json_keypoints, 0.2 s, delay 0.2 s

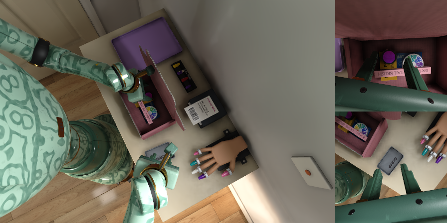R 407 -153 218, 17 29 -94, 86 -51 0, 37. L 403 114 93, 35 0 -94, -1 -100 0, 51. Base. Camera 430 -154 897, 4 21 -98, 98 -22 0
{"right": {"points": [387.3, -187.8, 330.9, 382.5, -138.7, 217.8, 431.7, -167.6, 217.6]}, "left": {"points": [361.0, 114.2, 205.2, 402.5, 78.7, 92.6, 403.1, 149.4, 92.7]}, "base": [0.0, 0.0, 0.000]}

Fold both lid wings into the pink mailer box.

{"right": {"points": [386.9, -187.7, 357.4, 382.3, -138.6, 244.3, 431.5, -167.5, 244.2]}, "left": {"points": [361.1, 113.6, 231.4, 402.8, 78.4, 118.9, 403.3, 149.0, 119.1]}, "base": [0.0, 0.2, 0.000]}
